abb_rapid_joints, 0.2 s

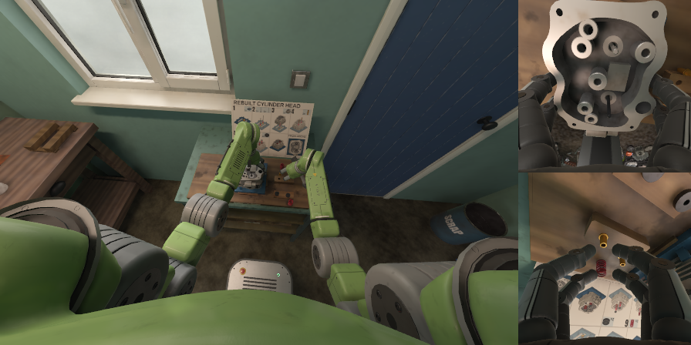R joints -7 -16 57 58 162 92 39, 564 -102 83, 34 20 -92, -50 87 0, 19, tips 18 -18 146, 18 17 146, -18 18 146, -18 -18 146. L joints -14 -3 67 33 139 119 -107, 544 90 116, 3 1 -100, 16 -99 -1, 103, tips 18 59 148, 18 -60 147, -18 -66 147, -18 70 147. Torso joints 833. Base. Head 5 58. Camera 103 6 815, 53 5 -85, 9 -100 0
T_ROB_R: MoveAbsJ [-6.7,-16.0,56.8,57.9,161.7,92.3,38.9], vmax, fine, tool0;
T_ROB_R: g_MoveTo 18.8;
T_ROB_R: Set_thumb [18.4,-17.7,146.4];
T_ROB_R: Set_index [18.4,17.1,146.1];
T_ROB_R: Set_middle [-18.4,17.9,146.1];
T_ROB_R: Set_ring [-18.4,-17.9,146.1];
T_ROB_L: MoveAbsJ [-13.7,-2.5,67.5,32.8,138.9,118.5,-107.5], vmax, fine, tool0;
T_ROB_L: g_MoveTo 102.6;
T_ROB_L: Set_thumb [18.0,58.7,147.8];
T_ROB_L: Set_index [18.4,-59.9,147.0];
T_ROB_L: Set_middle [-18.4,-66.1,147.5];
T_ROB_L: Set_ring [-18.4,69.7,146.8];
Set_torso [833.1];
Set_base [0.0,0.0,0.0];
Set_head [5.1,58.0];

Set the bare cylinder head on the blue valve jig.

T_ROB_R: MoveAbsJ [-6.7,-15.6,55.5,57.5,162.5,90.4,39.4], vmax, fine, tool0;
T_ROB_R: g_MoveTo 20.3;
T_ROB_R: Set_thumb [18.4,-18.3,146.3];
T_ROB_R: Set_index [18.4,18.1,146.0];
T_ROB_R: Set_middle [-18.4,18.9,146.1];
T_ROB_R: Set_ring [-18.4,-19.0,146.1];
T_ROB_L: MoveAbsJ [-13.9,-3.1,67.9,33.2,138.7,118.6,-107.4], vmax, fine, tool0;
T_ROB_L: g_MoveTo 103.9;
T_ROB_L: Set_thumb [18.0,60.2,147.8];
T_ROB_L: Set_index [18.4,-60.4,147.0];
T_ROB_L: Set_middle [-18.4,-66.3,147.6];
T_ROB_L: Set_ring [-18.4,69.8,146.9];
Set_base [0.1,0.1,0.0];
Set_head [5.2,58.0];
